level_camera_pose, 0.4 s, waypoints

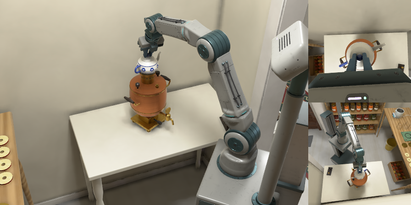R -34 925 1531, -17 91 37, 91 0 41, 16. Base. Camera 1356, 0 62 78, 100 0 0
R492731633483591537591500541016 B500500500

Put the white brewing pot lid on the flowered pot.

R492731633483591537591500541040
